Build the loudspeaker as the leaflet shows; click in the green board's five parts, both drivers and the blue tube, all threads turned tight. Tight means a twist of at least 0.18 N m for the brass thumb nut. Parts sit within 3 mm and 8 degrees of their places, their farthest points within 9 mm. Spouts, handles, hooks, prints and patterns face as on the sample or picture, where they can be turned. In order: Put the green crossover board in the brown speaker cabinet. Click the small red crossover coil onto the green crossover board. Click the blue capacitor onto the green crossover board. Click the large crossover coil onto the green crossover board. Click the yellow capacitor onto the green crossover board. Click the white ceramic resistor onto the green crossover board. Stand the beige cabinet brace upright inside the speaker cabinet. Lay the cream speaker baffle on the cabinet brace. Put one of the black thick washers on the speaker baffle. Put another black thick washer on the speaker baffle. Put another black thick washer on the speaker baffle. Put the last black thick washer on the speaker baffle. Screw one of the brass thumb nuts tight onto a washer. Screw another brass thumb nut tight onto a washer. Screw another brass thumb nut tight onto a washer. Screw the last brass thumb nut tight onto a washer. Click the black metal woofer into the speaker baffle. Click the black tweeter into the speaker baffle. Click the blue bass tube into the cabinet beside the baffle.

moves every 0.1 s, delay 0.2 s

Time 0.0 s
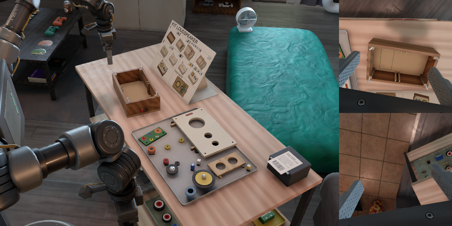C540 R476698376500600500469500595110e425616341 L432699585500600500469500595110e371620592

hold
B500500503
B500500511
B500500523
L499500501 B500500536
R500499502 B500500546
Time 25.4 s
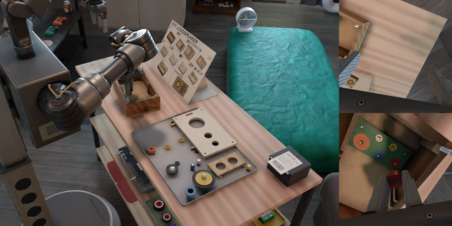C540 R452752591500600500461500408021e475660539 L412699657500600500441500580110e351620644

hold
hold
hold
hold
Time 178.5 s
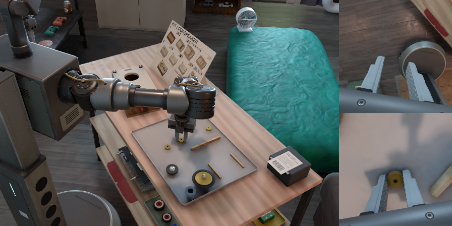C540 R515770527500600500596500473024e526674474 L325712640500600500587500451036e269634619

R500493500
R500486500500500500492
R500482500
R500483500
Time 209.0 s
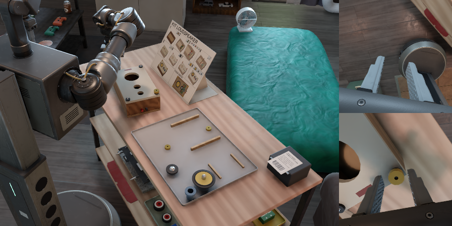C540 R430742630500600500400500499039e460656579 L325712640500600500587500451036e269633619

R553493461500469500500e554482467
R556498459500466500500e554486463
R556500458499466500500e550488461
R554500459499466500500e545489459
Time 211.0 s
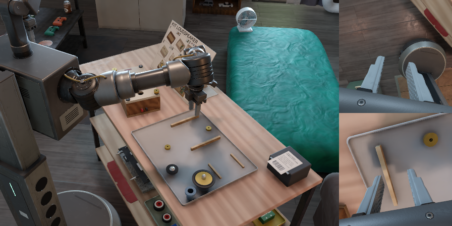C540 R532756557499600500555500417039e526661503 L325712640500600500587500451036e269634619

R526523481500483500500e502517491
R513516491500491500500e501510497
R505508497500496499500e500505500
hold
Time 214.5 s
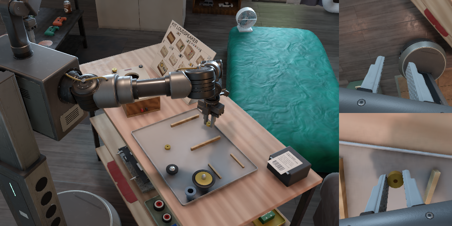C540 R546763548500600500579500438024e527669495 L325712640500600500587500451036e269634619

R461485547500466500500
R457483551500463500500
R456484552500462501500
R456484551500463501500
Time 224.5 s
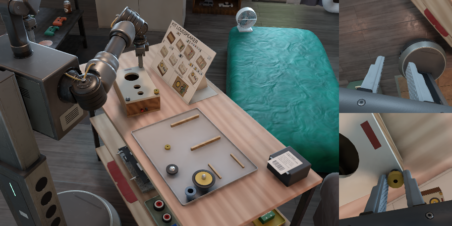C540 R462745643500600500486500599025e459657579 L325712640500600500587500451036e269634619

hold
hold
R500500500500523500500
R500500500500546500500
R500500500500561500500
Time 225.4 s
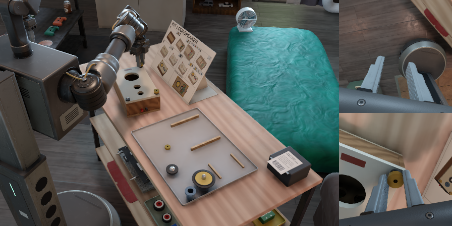C540 R462745643500600500553500585024e458662580 L325712640500600500587500451036e269634619

R500500499500562500500
R500500499501562500500e502501499
R500500499500562500500e503498499
R500500499500562500500
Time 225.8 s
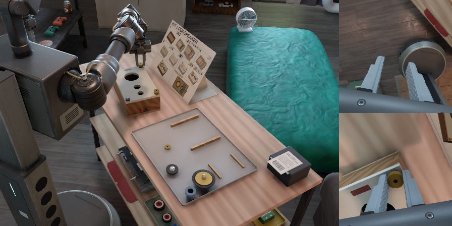C540 R462745643500600500598500518024e457665581 L325712640500600500587500451036e269633619

R500500499500562500500e500500500
R499500499500561500500e501500500
R499500499500562500500e503496499
R499500499500562500500e501497499
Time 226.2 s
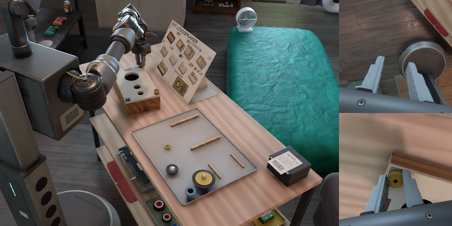C540 R462745643500600500573500431024e458665581 L325712640500600500587500451036e269634619

R499500499500562500500e501500500
R499500499500562500500e501500500
R499500500500562500500e500501501
R499500500500562500500e501502501
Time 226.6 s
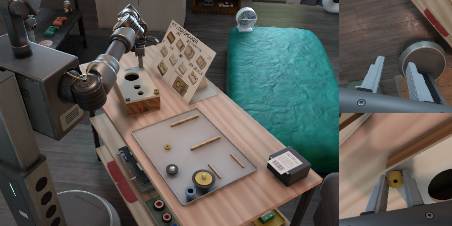C540 R462745643500600500498500400024e458665581 L325712640500600500587500451036e269634619

R499500500500562500500e502500500
R499500500500562500500e503500500
R499500500500562500500e501499500
R500500500500562500500e502500500
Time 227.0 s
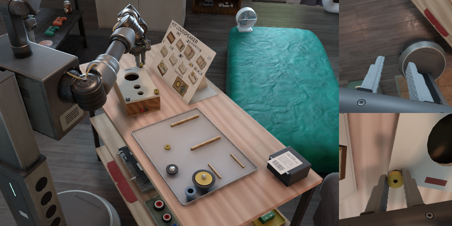C540 R462745643500600500425500434024e458665581 L325712640500600500587500451036e269634619

R500500500500563500500e501500500
R500500500500563500500e500501500
R500500500500560500500
R500500500500553500500e498507502
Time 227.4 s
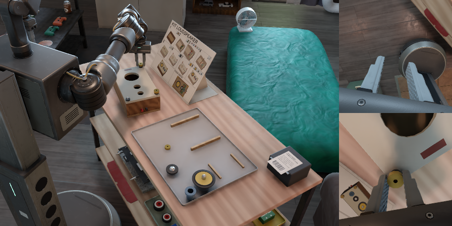C540 R462745643500600500401500512024e458665581 L325712640500600500587500451036e269634619

R500500500500542500510
R500500500500525500509
R500500500500511500500
hold
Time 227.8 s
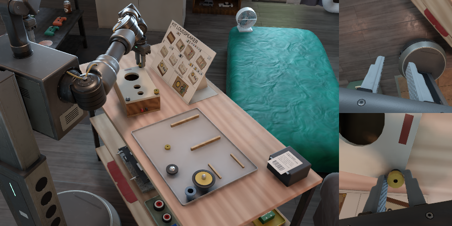C540 R462745643500600500429500570034e457667582 L325712640500600500587500451036e269633619

R500500500500496500500
R500500500500477500500
R500499500500455500500
R500499500500441500500
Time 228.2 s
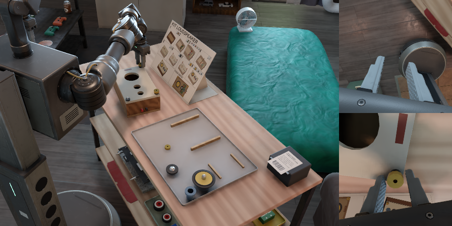C540 R462745643500600500431500573033e456668582 L325712640500600500587500451036e269633619

R500500499500438500500e507482495
R500500499500438500500e506485496
R500500499500438500500e503493498
R500500500500438500500e502497499
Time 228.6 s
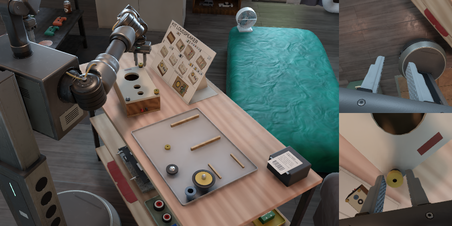C540 R462745643500600500400500503033e458663581 L325712640500600500587500451036e269634619

R500500500500438500500e500500500
R500500500500438500500e500500500
R500500500500438500500e500501500
R500500499500438500500e500501500
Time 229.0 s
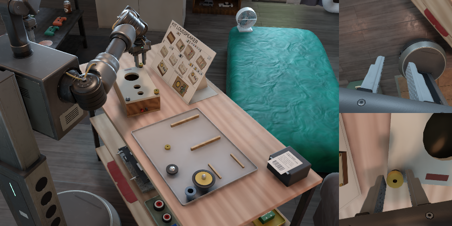C540 R462745643500600500424500435033e459661580 L325712640500600500587500451036e269633619

R500499500500439500500e500500500
R501499500500438500500e500500500
R500500500500437500500e500499500
R500500500500437500500e500500500
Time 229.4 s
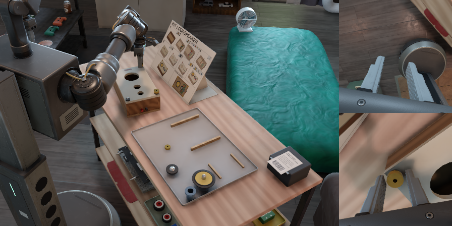C540 R462745643500600500506500400033e459661580 L325712640500600500587500451036e269634619

R500500500500438500500e500499500
R500500500500438500500e500500500
R500500500500438500500e500500500
R500500500500438500500e501501500
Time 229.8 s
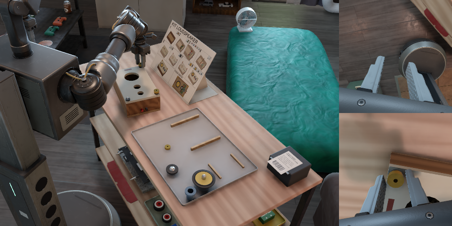C540 R462745643500600500579500438033e459661580 L325712640500600500587500451036e269634619

R501500499500438500500e500500500
R501500499500438500500e500500500
R500500500500438500500e500500500
R500499500500439500500e500500500
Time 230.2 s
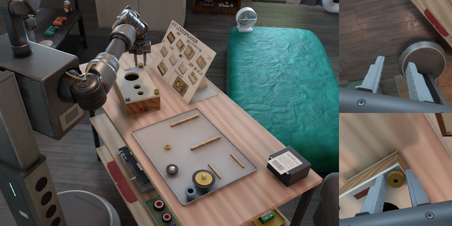C540 R462745643500600500599500517033e459661580 L325712640500600500587500451036e269633619

R500499500500438500500e502499499
R500500500500438500500e502499499
R500500500500440500500
R500500500500448500500
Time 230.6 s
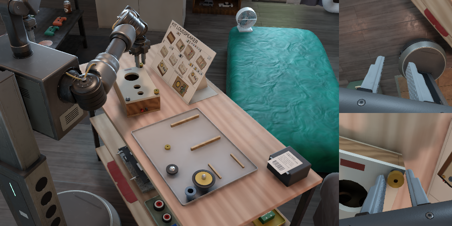C540 R462745643500600500554500584033e459661580 L325712640500600500587500451036e269634619

R500499500500460500500
R500500499500477500500
hold
hold
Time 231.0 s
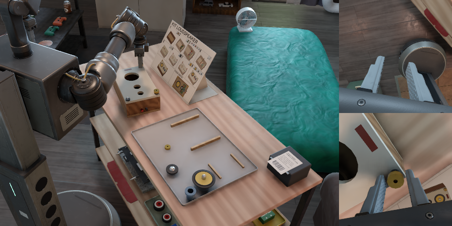C540 R462745643500600500493500600033e459658579 L325712640500600500587500451036e269634619

R500500500500501500492
hold
hold
R500500500500500500492
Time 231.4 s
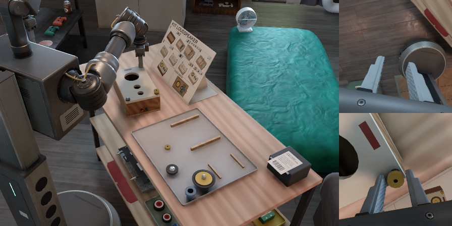C540 R462745643500600500489500599033e459657579 L325712640500600500587500451036e269634619

hold
R500500500500500501492
hold
hold
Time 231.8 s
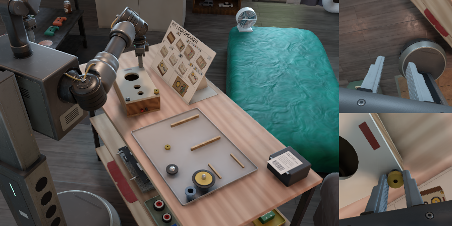C540 R462745643500600500489500599024e459657579 L325712640500600500587500451036e269634619

R500500500500523500500
R500500500500546500500e500514503
R500500500500560500500
R500500500500561500500
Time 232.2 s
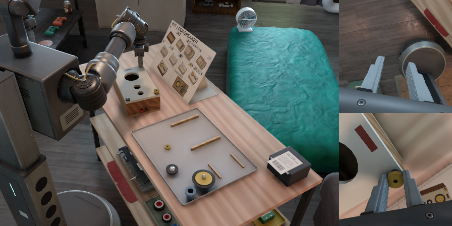C540 R462745643500600500507500600024e459658579 L325712640500600500587500451036e269634619

R500500499500562500500
R500500499500562500500e497508502
R500500499500562500500e499504501
R500500499500562500500e499499500
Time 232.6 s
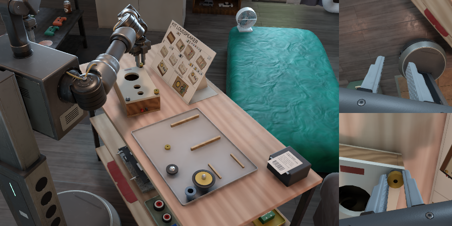C540 R462745643500600500578500562024e458664581 L325712640500600500587500451036e269633619

R500500499500562500500e500500500
R500500499500562500500e500500500
R500500499500562500500e500500500
R499500499500562500500e501499500
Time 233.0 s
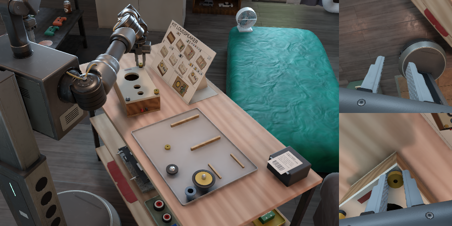C540 R462745643500600500599500484024e458665581 L325712640500600500587500451036e269634619

R499500499500562500500e501499500
R499500499500562500500e501500500
R499500499500562500500e501500500
R499500499500562500500e502500500
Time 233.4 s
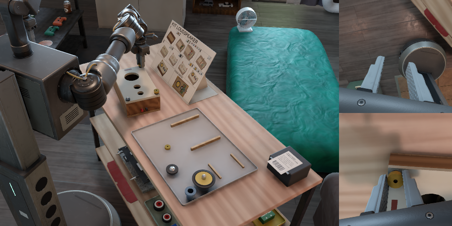C540 R462745643501600500554500416024e458665581 L325712640500600500587500451036e269633619

R499500499501562500500e501500499
R499500500501562500500e501502500
R499500500500562500500e501501501
R499500500500562500500e500501501
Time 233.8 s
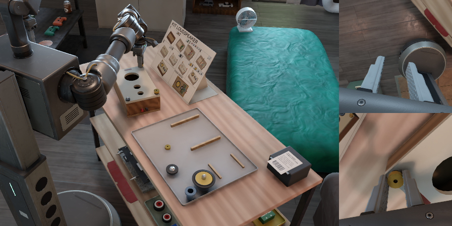C540 R462745643500600500474500403024e458665581 L325712640500600500587500451036e269634619

R499500500500562500500e502499500
R499500500500562500500e501499500
R500500500500562500500e502499500
R500500500500563500500e500499500
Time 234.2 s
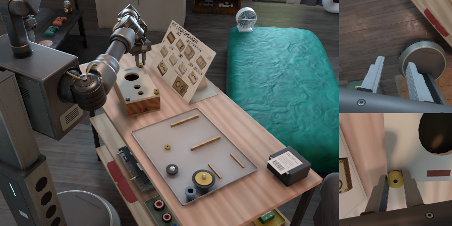C540 R462745643500600500411500454023e458665581 L325712640500600500587500451036e269634619

R500500500500563500500
R500500500500561500500e501503501
R500500500500552500500
R500500500500539500510
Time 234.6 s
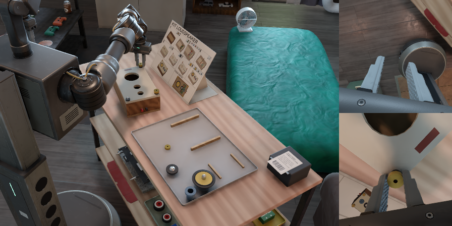C540 R462745643500600500406500535023e457665581 L325712640500600500587500451036e269633619

R500500500500522500500
R500500500500509500500
hold
R500499500500496500500
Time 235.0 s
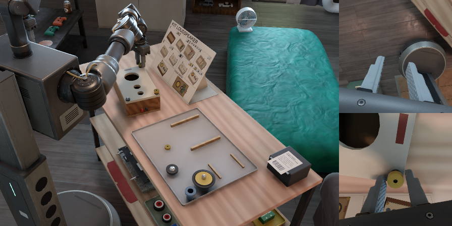C540 R462745643500600500431500572032e456667582 L325712640500600500587500451036e269633619

R500499500501477500500
R500499500501455500500
R501500499500442500500e509483495
R500500499500438500500
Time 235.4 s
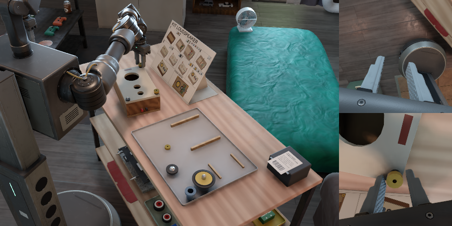C540 R462745643500600500420500560033e457667582 L325712640500600500587500451036e269633619

R500500499500438500500e501490498
R500500500500438500500e501496499
R500500500500438500500e500500500
R500500500500438500500e500500500
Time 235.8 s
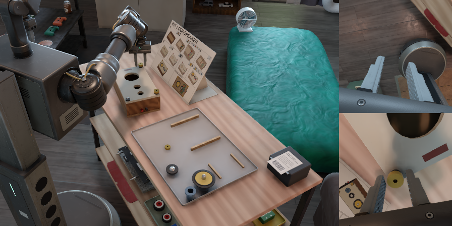C540 R462745643500600500402500482033e459661580 L325712640500600500587500451036e269634619

R500499500500438500500e498502501
R500500500500438500500e500500500
R500500500500438500500e500500500
R500500499500438500500e500500500
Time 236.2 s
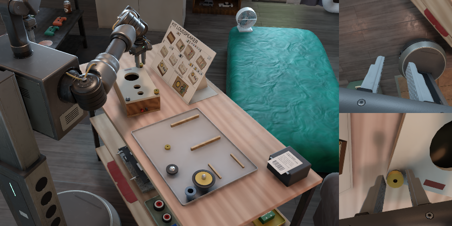C540 R462745643500600500439500421033e459661580 L325712640500600500587500451036e269633619

R500500500500437500500e500500500
R500500500500438500500e500499500
R500500500500438500500e500499500
R501499500500438500500e501500500
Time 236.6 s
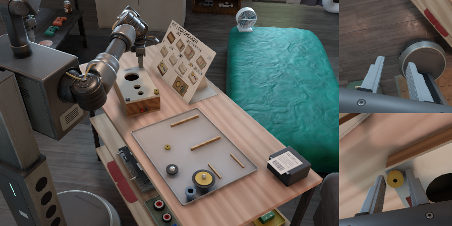C540 R462746643500600500528500404033e459661580 L325712640500600500587500451036e269634619

R501500500500438500500e501501500
R500500500500438500500e501501500
R500500499500438500500e502499499
R500500500500438500500e502499499
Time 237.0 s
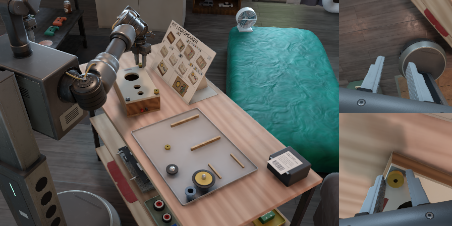C540 R462745643500600500590500456033e459661580 L325712640500600500587500451036e269633619

R500500500500437500500e500500500
R500499500500437500500e500500500
R500499500500438500500e500499500
R501500500500439500500e500500500
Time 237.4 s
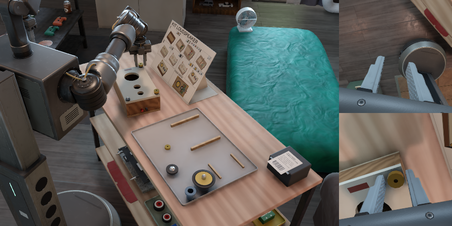C540 R462746643500600500596500527033e459661580 L325712640500600500587500451036e269634619

R500500500500443500500e500500500
R500500500500449500500
R500500500500467500500
hold
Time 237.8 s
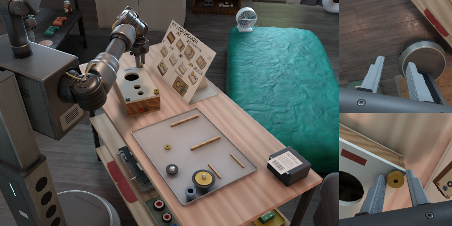C540 R462746643500600500538500592033e459661580 L325712640500600500587500451036e269634619

hold
R500500500500500500492
hold
hold
R500499499
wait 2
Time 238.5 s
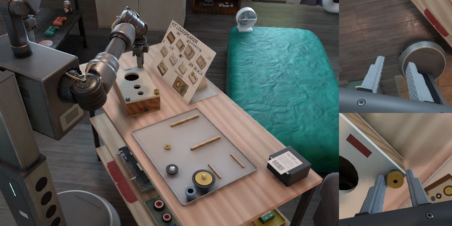C540 R462746643500600500519500598033e459659580 L325712640500600500587500451036e269634619

R500500500500500501492
hold
R500500500500500500492
hold
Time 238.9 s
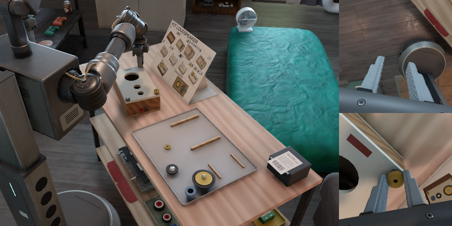C540 R462745643500600500519500598025e459659580 L325712640500600500587500451036e269634619

hold
R500500500500523500500
R500500500500546500500
R500500500500560500500
R500500499500562500500
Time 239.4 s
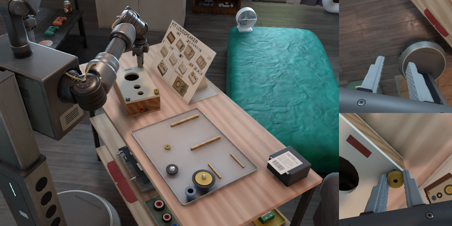C540 R462745643500600500527500596024e459660580 L325712640500600500587500451036e269634619

R500500499500562500500e497509502
R500500499500562500500e498504501
R500500499500561500500e499503501
R500500499500562500500e499500500
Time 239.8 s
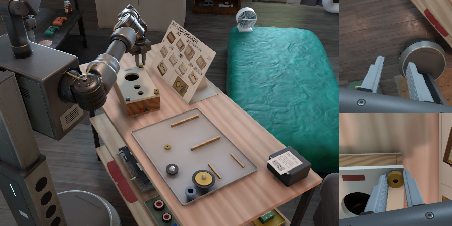C540 R462745643500600500584500555024e458665581 L325712640500600500587500451036e269634619

R500500499500562500500e500501500
R500500499500562500500e501500500
R499500499500562500500e501500500
R499500499500562500500e501500500
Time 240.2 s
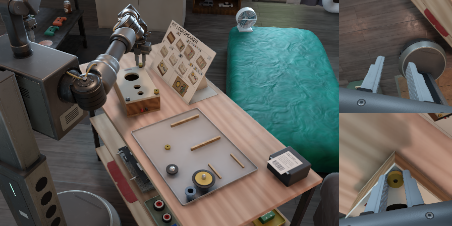C540 R462745643500600500597500475024e458665581 L325712640500600500587500451036e269634619

R499500499500562500500e500500500
R499500499500562500500e501500500
R499500500500562500500e501501501
R499500500500562500500e502499500
